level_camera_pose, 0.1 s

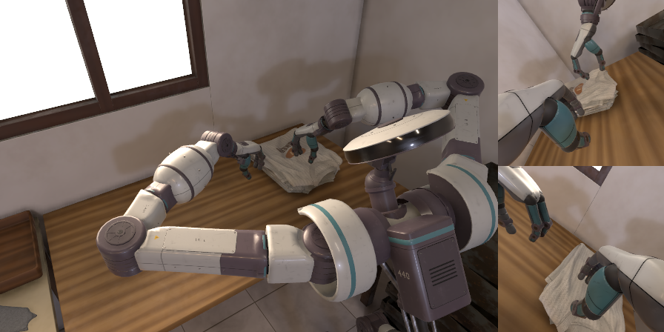R 195 792 1170, -2 100 0, -62 -1 78, 50, tips 21 23 153, 30 93 155, 6 93 154. L -10 801 1090, 13 98 16, -62 20 -76, 40, tips 21 -28 153, 30 -88 154, 6 -89 155. Base. Camera 962, -2 58 81, 100 3 0
R549698543498600500438499578050t500500500i500500500m500500500 L498700523513598516438520424040t500500500i500500500m500500500 B500500500

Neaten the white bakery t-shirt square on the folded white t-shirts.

R546701539496600503440495580050m500500501 L498700523513598515438520424040t500501500m500499500
